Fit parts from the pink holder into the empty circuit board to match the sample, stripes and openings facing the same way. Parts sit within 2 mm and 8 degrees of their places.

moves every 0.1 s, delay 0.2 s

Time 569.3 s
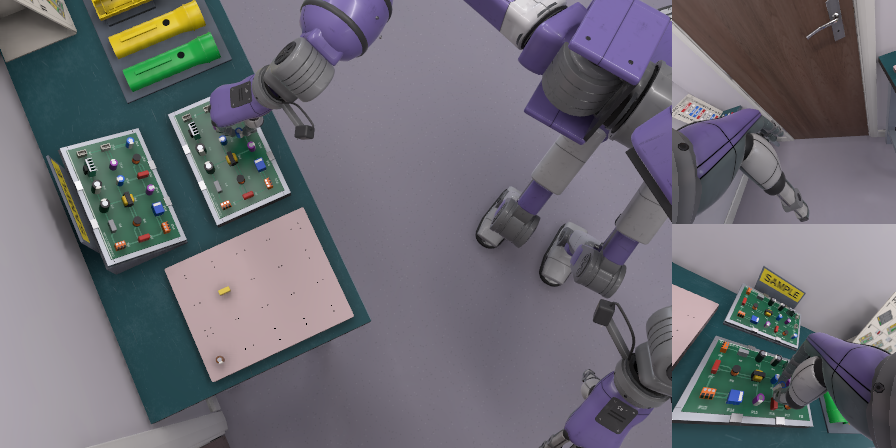C579 R460799350496600499400496495002t515534625i516558626m506544568r490541561e535753411 L578757237501600500553500585096t515512623i521394624m504394625r487393622e649745227

R493500524500519500500
R493500523501518500500
R494502519501515500500e498502498
R496506514500511500500
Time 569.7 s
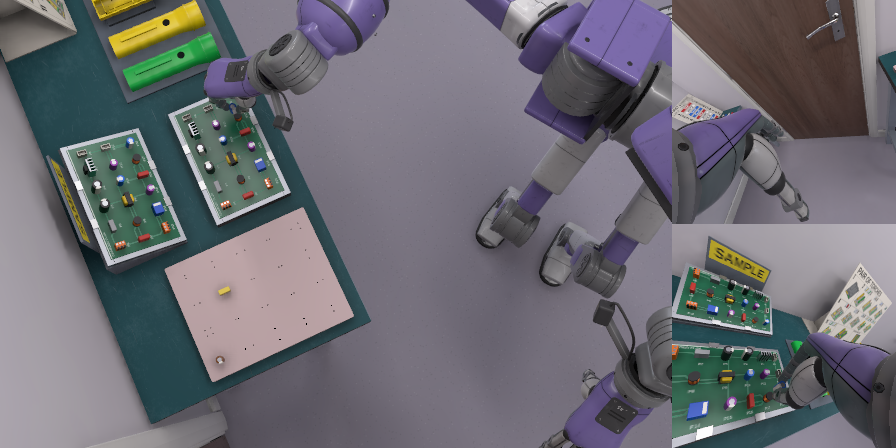C579 R457799361496600500403496523002t515534625i516558626m506544568r490541561e535752412 L578757237501600500553500585096t515512623i521394624m504394625r487393622e649745227

R497511508500506500500
R499514503
R500512500
R500508499
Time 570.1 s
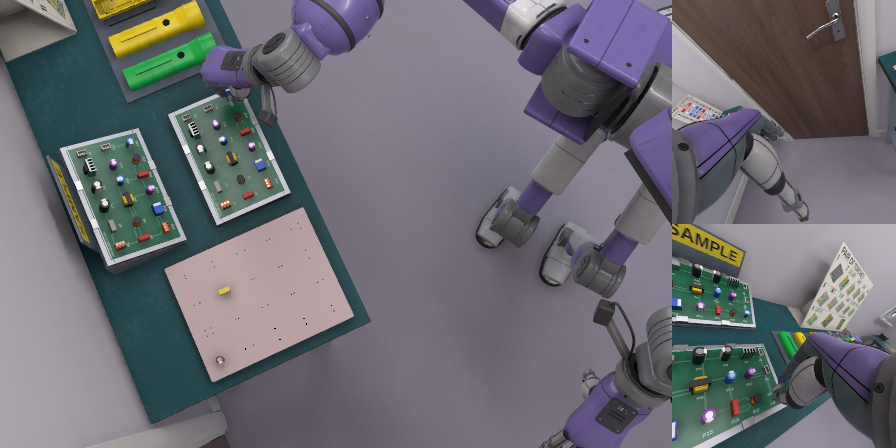C579 R456802366496600501407496536002t515534625i516558626m506544568r490541561e534753411 L578757237501600500553500585096t515512623i521394624m504394625r487393622e649745227

R500504499
R500502500
R500501500
hold
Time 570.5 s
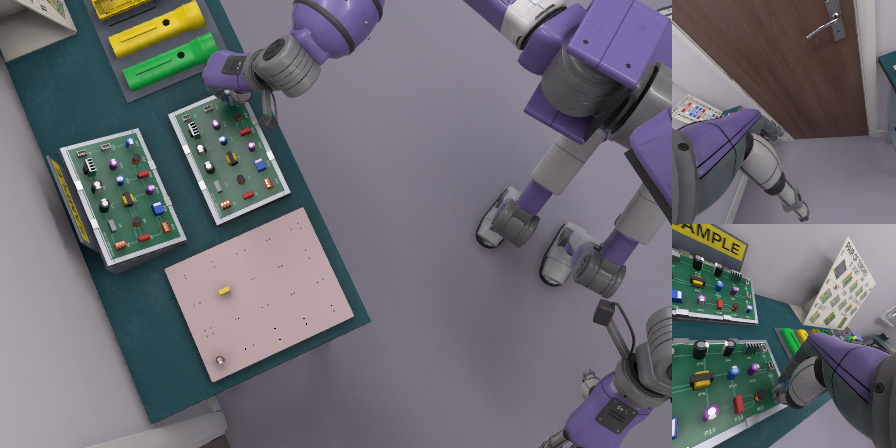C579 R456805366496600501407496535002t515534625i516558626m506544568r490541561e534752411 L578757237501600500553500585096t515512623i521394624m504394625r487393622e649745227

hold
hold
R500502500
R499503501
R499503501
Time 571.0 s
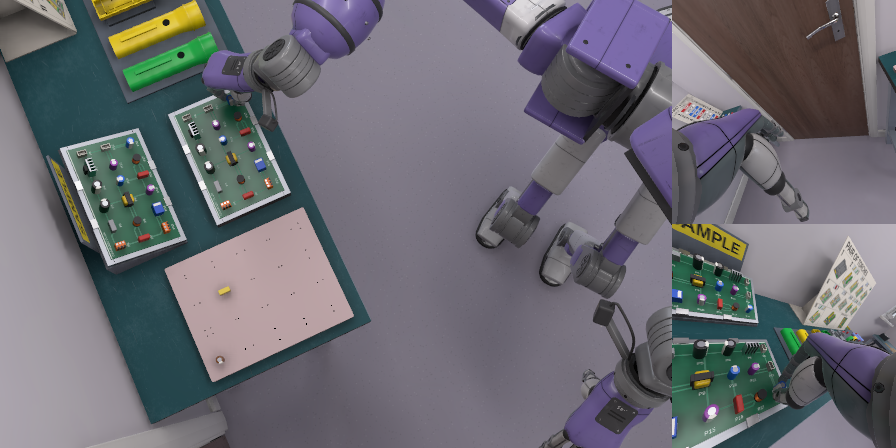C579 R456805366496600501407496535002t515534625i516558626m506544568r490541561e534752411 L578757237501600500553500585096t515512623i521394624m504394625r487393622e649745227

R499501501
R501500500
R502500499
R501501500
